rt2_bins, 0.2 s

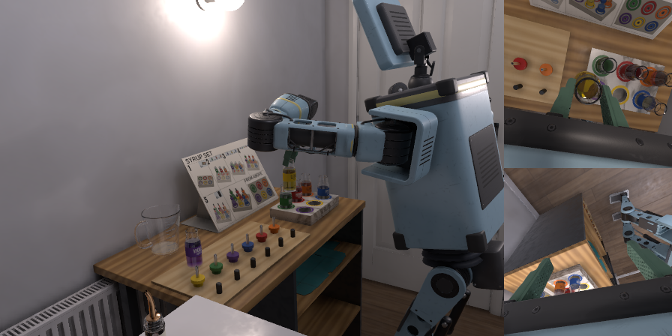R 313 -393 1095, 2 25 -97, -100 8 0, 110. L 460 122 1100, 33 4 -94, 13 -99 1, 37. Base. Camera -428 1278 1470, 66 -71 -26, -74 -67 -5

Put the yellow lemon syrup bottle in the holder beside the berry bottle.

0 128 128 128 128 128 128 0 125 92 133 128 128 126 193 128 128 128
